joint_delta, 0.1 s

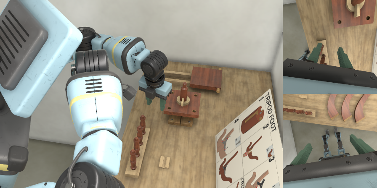R joints 146 21 -83 107 -58 98 -90, 363 -39 359, 0 0 -100, 0 -100 0, 110. L joints 114 40 -85 88 80 -97 97, 579 260 154, 8 13 -99, 76 -65 -3, 47. Torso joints 413. Base. Camera 371 -685 1018, 12 76 -64, 99 -16 0

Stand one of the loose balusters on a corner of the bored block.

R501500501499501501500500 L478547515576551514468500
